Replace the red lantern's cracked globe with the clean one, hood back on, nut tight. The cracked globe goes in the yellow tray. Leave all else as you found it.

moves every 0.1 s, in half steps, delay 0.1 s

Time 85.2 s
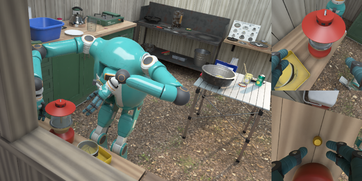C529 R391706509500600500521500598036t500473645i512526646m488526647e370633579 L460660496432573493490500600113t500566646i512436647m488436647e573631494

R500508500
R500500500
hold
R500502500
R502512501
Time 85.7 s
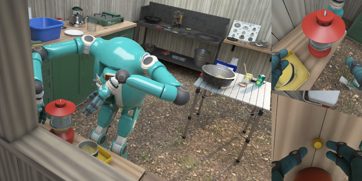C529 R391709509500600500521500598036t500473645i512526646m488526647e370635579 L460660496432573493490500600113t500566646i512436647m488436647e573631494

R502526501t500502500i500497500m500498499
R502530501t500503499i500498500m500496499
R502526501t500502500i500498500m500498500
R502524501t500502500m500498500
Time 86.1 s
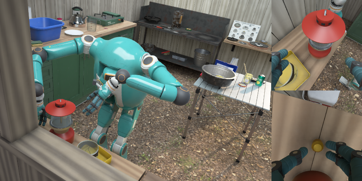C529 R392714509500600500521500598032t500475645i512524646m488524646e371638579 L460660496432573493490500600113t500566646i512436647m488436647e573631494

R500524500t500499500i500501500m500501500
R500514500t500500501i500499500m500501500
R500504500m500501500
Rm500499500
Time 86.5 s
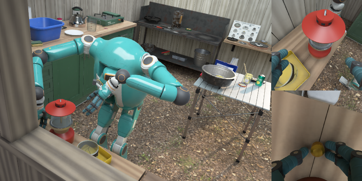C529 R392718509500600500521500598032t500475645i512524646m488524646e371640579 L460660496432573493490500600113t500566646i512436647m488436647e573631494

Rt500504499i500497500m500496500
Rt500506499i500496500m500495500
Rm500495500
Rt500505500i500496500m500495500
Rt500504500i500496500m500495500
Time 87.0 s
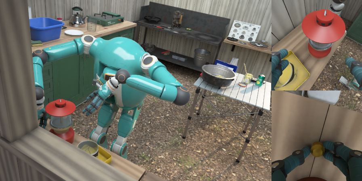C529 R392718509500600500521500598022t500480645i512520646m488519646e371640579 L460660496432573493490500600113t500566646i512436647m488436647e573631494

Rt500499500i500501500m500495500
Rt500502499i500499499m500498499
Rt500506498i500496499m500497499
Rt500509497i500495499m500496498
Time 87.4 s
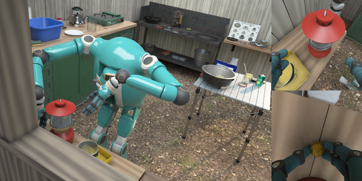C529 R392718509500600500521500598020t500481645i512519646m488517647e371640579 L460660496432573493490500600113t500566646i512436647m488436647e573631494

R500496500t500506498i500497499m500497498
R500490500t500506498i500496499m500496498
R500474500i500495499m500495499
R500462500m500495499
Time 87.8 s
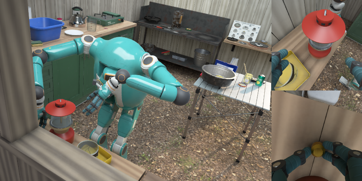C529 R392716509500600500521500598019t500482645i512519646m488518646e371639579 L460660496432573493490500600113t500566646i512436647m488436647e573631494

R498456499t500506498
R500462500
R501476498
Rt500507498i500494498m500494498
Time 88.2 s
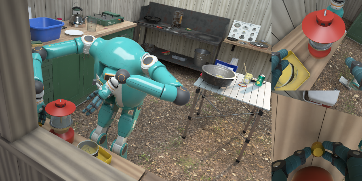C529 R392708509500600500521500598019t500482645i512519647m488518647e370635580 L460660496432573493490500600113t500566646i512436647m488436647e573631494

hold
Rt500508498
R500496500
R500476500t500508497
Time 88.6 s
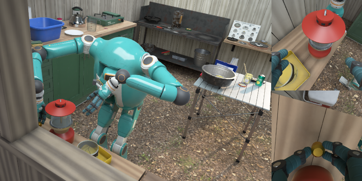C529 R392708509500600500521500598019t500482645i512519646m488517646e370635580 L460660496432573493490500600113t500566646i512436647m488436647e573631494

R500450500e496468500
R500422500
R500404500
R501394498
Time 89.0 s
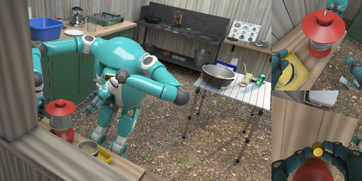C529 R392695509500600500521500598018t500482645i512519646m488517646e369629580 L460660496432573493490500600113t500566646i512436647m488436647e573631494

R501394498
R499394497e504446500
R501394498e507444498
R503392499e510446495
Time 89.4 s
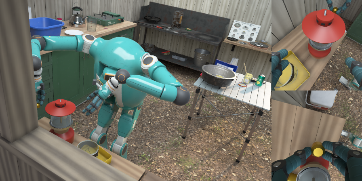C529 R392670509499600500521501598018t500482645i512519646m488517646e369615581 L460659496432573493490500600113t500566646i512436647m488436647e573631494

R508398497e514454492
R530410488e523460479
R559432480e535466464
R583458472e544478452
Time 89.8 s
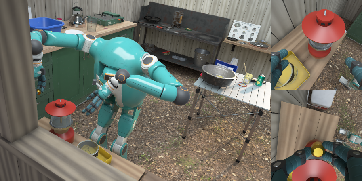C529 R398651507500600500521500598018t500482645i512519646m488517646e374607576 L460660496432573493490500600113t500566646i512436647m488436647e573631494

R594482467e550486448
R600500468e554494448
R594498467e555494452
R576500473t500507498
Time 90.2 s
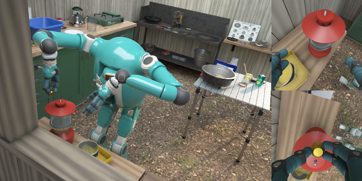C529 R419648500499600500521500598018t500482645i512519646m488517646e385604566 L460659496432573493490500600113t500566646i512436647m488436647e573631494

R554502482
R529498492
hold
R500500500
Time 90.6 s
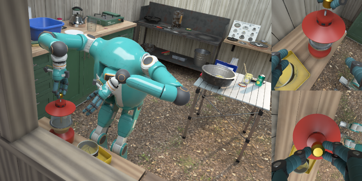C529 R426649498499600500521500598019t500482645i512519646m488517646e390604562 L460660496432573493490500600113t500566646i512436647m488436647e573631494

hold
L500504500501500503500t500497500i500502500m500502500
R501508498 L497522503499498508500t500496501
R501518496 L491542507497498518500t500498500
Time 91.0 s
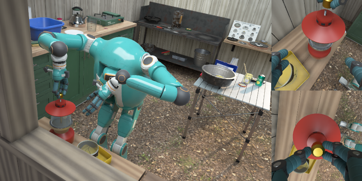C529 R426649497500600500521500598019t500482645i512519646m488517646e390605562 L459661496430571493490500599109t500564646i512437647m488437647e574633495

R501522496 L485564511496496526500t500498500
R501520498 L482578514495494535500t500500499
R500518500 L481586516494494538500t500498500i500502500m500502500
R499516502500502500500 L481588516494496538500t500501500i500499500m500499500
